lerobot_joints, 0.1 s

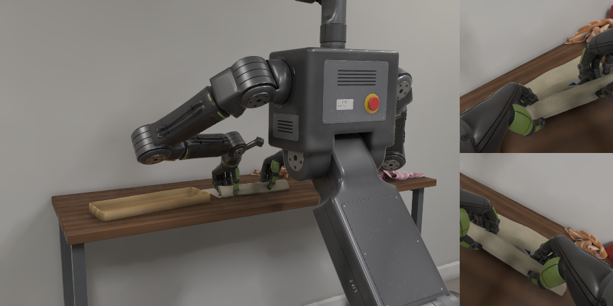R joints 27 35 -55 120 12 -73 68, 435 -73 26, 8 25 -97, 100 1 8, 20, tips 15 29 124, 21 64 126, 4 65 125, -12 64 122, -27 61 109. L joints 52 39 -85 118 15 -70 93, 438 62 18, 7 -24 -97, -100 -2 -7, 22, tips 15 -30 124, 21 -71 124, 4 -64 126, -13 -65 122, -28 -65 109. Torso joints 405. Base. Camera -835 729 376, 88 -45 -16, -46 -89 0
{"right_j1.pos": 26.9, "right_j2.pos": 34.9, "right_j3.pos": -54.6, "right_j4.pos": 120.3, "right_j5.pos": 11.8, "right_j6.pos": -72.6, "right_j7.pos": 67.7, "right_grip.pos": 21, "right_thumb_x.pos": 15.2, "right_thumb_y.pos": 29.4, "right_thumb_z.pos": 124.3, "right_index_x.pos": 20.8, "right_index_y.pos": 63.7, "right_index_z.pos": 126.0, "right_middle_x.pos": 4.4, "right_middle_y.pos": 65.5, "right_middle_z.pos": 124.8, "right_ring_x.pos": -12.1, "right_ring_y.pos": 64.1, "right_ring_z.pos": 121.5, "right_little_x.pos": -27.1, "right_little_y.pos": 61.2, "right_little_z.pos": 109.1, "left_j1.pos": 52.2, "left_j2.pos": 38.9, "left_j3.pos": -85.1, "left_j4.pos": 117.8, "left_j5.pos": 14.7, "left_j6.pos": -69.9, "left_j7.pos": 92.6, "left_grip.pos": 23, "left_thumb_x.pos": 14.6, "left_thumb_y.pos": -30.2, "left_thumb_z.pos": 124.2, "left_index_x.pos": 21.1, "left_index_y.pos": -70.9, "left_index_z.pos": 124.4, "left_middle_x.pos": 3.6, "left_middle_y.pos": -64.0, "left_middle_z.pos": 125.9, "left_ring_x.pos": -13.1, "left_ring_y.pos": -65.0, "left_ring_z.pos": 121.7, "left_little_x.pos": -28.0, "left_little_y.pos": -64.8, "left_little_z.pos": 109.3, "t1.pos": 404.7, "forward.pos": 0.0, "left.pos": 0.0, "turn_left.pos": 0.0}

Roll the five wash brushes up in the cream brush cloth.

{"right_j1.pos": 26.6, "right_j2.pos": 35.0, "right_j3.pos": -54.7, "right_j4.pos": 119.2, "right_j5.pos": 12.1, "right_j6.pos": -71.8, "right_j7.pos": 67.5, "right_grip.pos": 26, "right_thumb_x.pos": 15.2, "right_thumb_y.pos": 23.4, "right_thumb_z.pos": 124.3, "right_index_x.pos": 20.8, "right_index_y.pos": 70.7, "right_index_z.pos": 126.0, "right_middle_x.pos": 4.4, "right_middle_y.pos": 75.5, "right_middle_z.pos": 125.8, "right_ring_x.pos": -13.1, "right_ring_y.pos": 75.1, "right_ring_z.pos": 122.6, "right_little_x.pos": -28.1, "right_little_y.pos": 73.2, "right_little_z.pos": 111.1, "left_j1.pos": 52.1, "left_j2.pos": 38.8, "left_j3.pos": -85.2, "left_j4.pos": 117.5, "left_j5.pos": 14.7, "left_j6.pos": -69.8, "left_j7.pos": 92.7, "left_grip.pos": 8, "left_thumb_x.pos": 15.6, "left_thumb_y.pos": -41.8, "left_thumb_z.pos": 121.2, "left_index_x.pos": 21.1, "left_index_y.pos": -69.5, "left_index_z.pos": 124.2, "left_middle_x.pos": 4.3, "left_middle_y.pos": -57.6, "left_middle_z.pos": 124.5, "left_ring_x.pos": -13.0, "left_ring_y.pos": -63.0, "left_ring_z.pos": 121.2, "left_little_x.pos": -28.0, "left_little_y.pos": -64.8, "left_little_z.pos": 109.3, "t1.pos": 404.5, "forward.pos": 0.0, "left.pos": 0.0, "turn_left.pos": 0.0}
